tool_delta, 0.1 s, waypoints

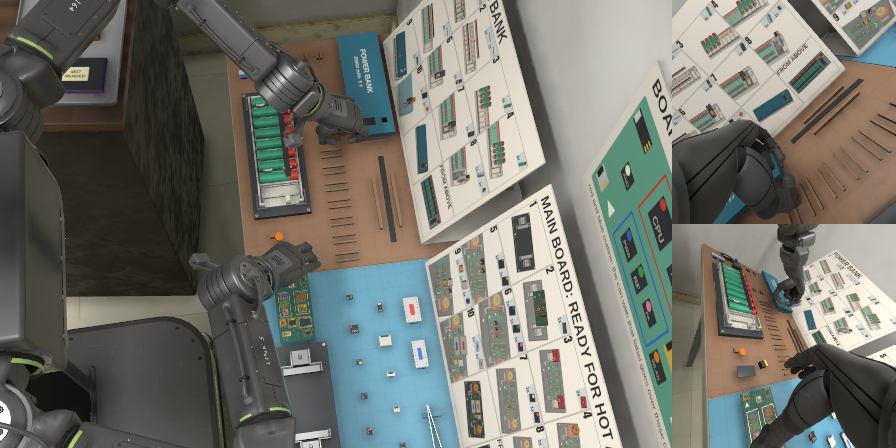R -73 1205 439, 0 100 0, 65 0 76, 81, tips 13 -10 103, 18 89 104, 3 90 105, -10 90 102, -24 88 86. L 25 1238 696, -3 100 0, -99 -3 -10, 9, tips 14 -24 91, 14 -55 92, 6 -36 61, -8 -34 52, -18 -33 48. Base. Camera 2140, 1 92 40, 100 -1 0

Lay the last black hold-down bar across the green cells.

R501500499500500498500t500500500i500500500m500500500r500500500l500500500 L524441502504501502501t500501500i500499500m500500501r500500502l500500501 B500500500
